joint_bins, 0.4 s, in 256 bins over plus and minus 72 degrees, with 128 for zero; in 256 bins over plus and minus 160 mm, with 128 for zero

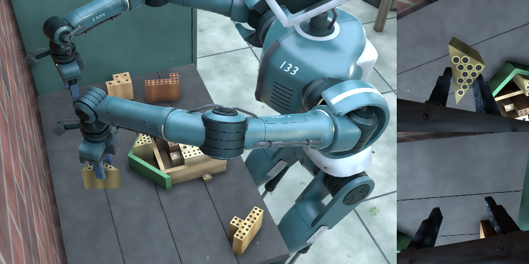R joints 94 37 -98 60 -84 87 14, 593 -306 118, 0 0 -100, 14 -99 0, 67. L joints 108 5 -117 58 -61 79 12, 566 35 157, 0 0 -100, -57 -82 0, 32. Torso joints 368. Base. Camera 613 875 1147, -22 -65 -73, -95 32 0

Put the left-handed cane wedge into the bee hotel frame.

128 128 128 128 128 128 128 154 134 129 136 165 122 122 115 0 128 128 128 128
